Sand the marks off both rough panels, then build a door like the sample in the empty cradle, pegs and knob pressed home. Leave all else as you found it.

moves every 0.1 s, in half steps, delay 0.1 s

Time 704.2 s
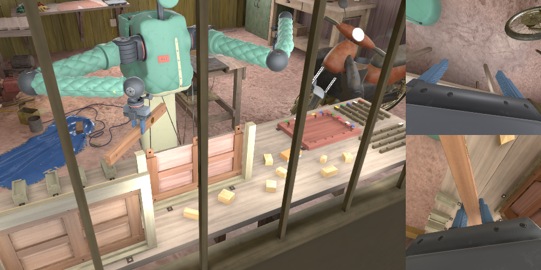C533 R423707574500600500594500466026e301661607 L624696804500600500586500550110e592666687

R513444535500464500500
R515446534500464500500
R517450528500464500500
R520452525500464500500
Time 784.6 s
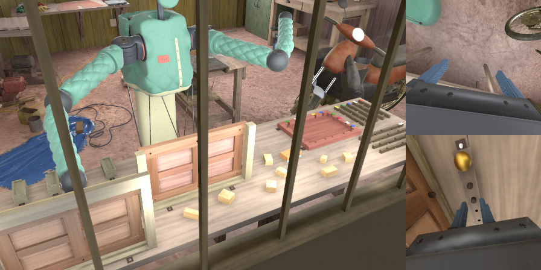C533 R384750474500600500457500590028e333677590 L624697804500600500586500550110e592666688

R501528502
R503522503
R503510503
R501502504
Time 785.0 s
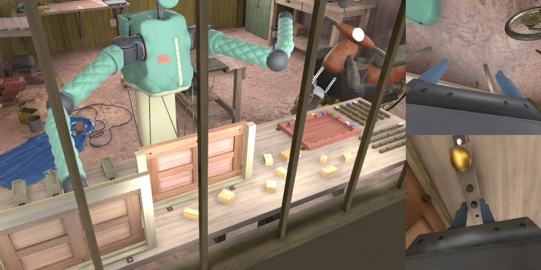C533 R384756473500600500457500590028e335680590 L624696804500600500586500550110e592665688

hold
hold
R499494502500500500472
hold
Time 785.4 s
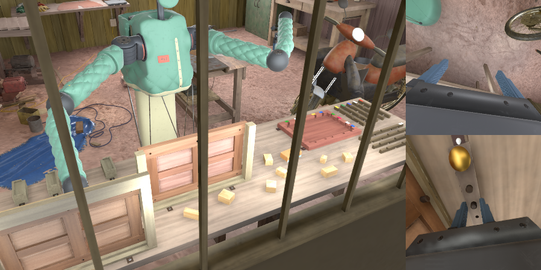C533 R384757474500600500457500590028e335680590 L624696804500600500586500550110e592665688

hold
R501496502
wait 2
R501488502
R501478502
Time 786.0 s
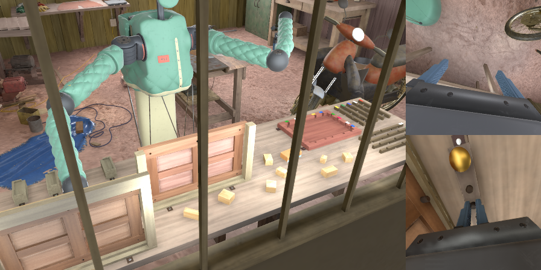C533 R384757474500600500457500590012e335680590 L624696804500600500586500550110e592666688

R501462502
R501450504e512484495
R504444507496500499500e506482493
R513444514494500498500e496482501
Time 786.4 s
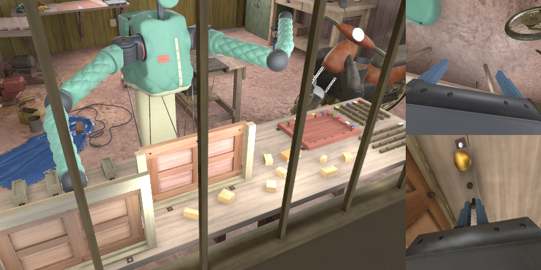C533 R384749474500600500457500590012e334677590 L624696804500600500586500550110e592665688

R529450529487500494500
R545456545480500490500
R556462564475500486500
R563464575471500485500
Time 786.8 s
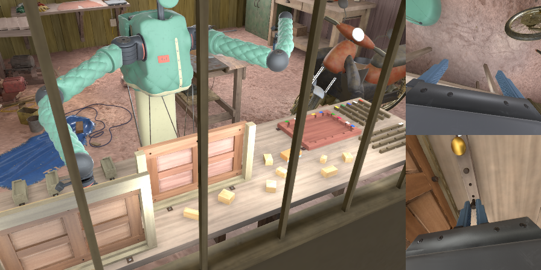C533 R391740481505599488458513590012e323673594 L624696804500600500586500550110e592665688

R566462582469500485500
R565464584470498483500e446492534
R563466585472498483500
R559466582471500485500
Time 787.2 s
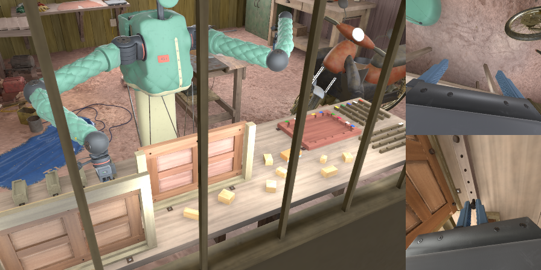C533 R405732498516593466460538584012e306671604 L624696804500600500586500550110e592665688

R559466584471500485500
R560464586471498485500
R560464586471498485500
R559464582471500485500
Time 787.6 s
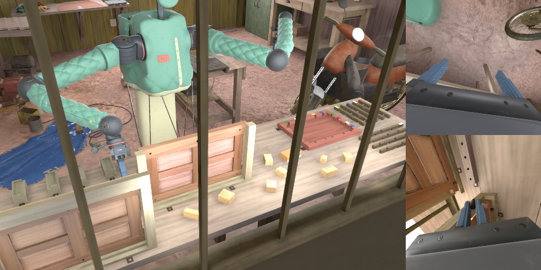C533 R417725516525581447465559573012e297670612 L624696804500600500586500550110e592665687

R561462583469500485500
R563462583469500485500e505508497
R566460580469500485500e514510489
R571458577467500484500
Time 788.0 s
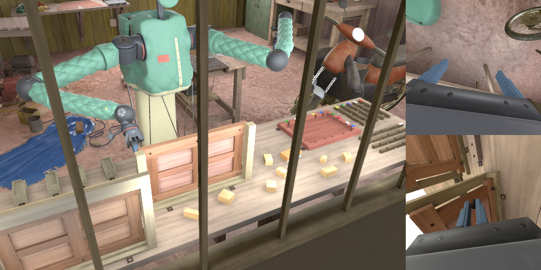C533 R430718533533563430473577557012e293671615 L624697804500600500586500550110e592666687

R577458573467500484500
R578458567467500486500
R584456562465500485500
R587456553463500483500e572542452
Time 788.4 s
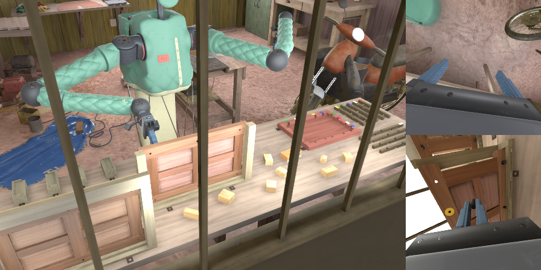C533 R447709548539541417482591537012e299676610 L624697804500600500586500550110e592666687

R591456544463500483500
R593454531467500484500
R594458519469500485500
R584466504472500488500
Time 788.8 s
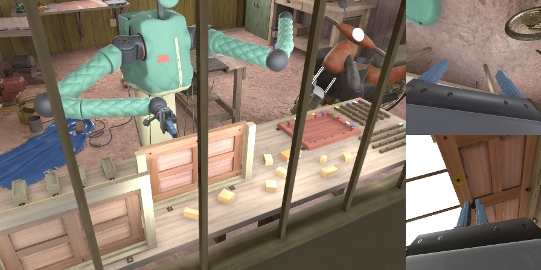C533 R467700557542514410495599513012e315685601 L624697804500600500586500550110e592666687

R564476488481500492500e572524469
R542484477489500495500
R521490477
R507496483
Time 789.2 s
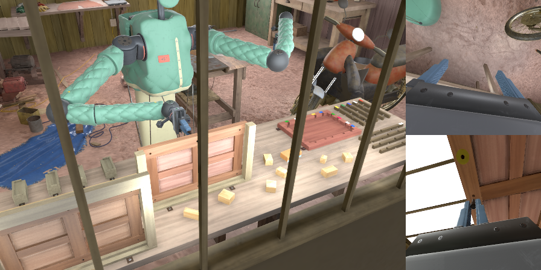C533 R480696553543500409500600500012e330691594 L625697804500600500586500550110e592666687

hold
hold
hold
R500500500
hold
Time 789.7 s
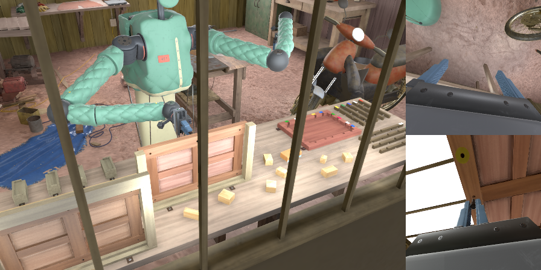C533 R481696552543500410500600500012e331692594 L624697804500600500586500551110e592665688

R501498498
R502498492
R508498481
R515496469
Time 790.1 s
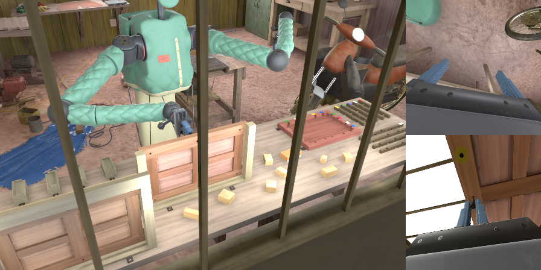C533 R481696550543500410500600500012e332692594 L625697804500600500586500550110e592666687

R515496471
hold
hold
hold
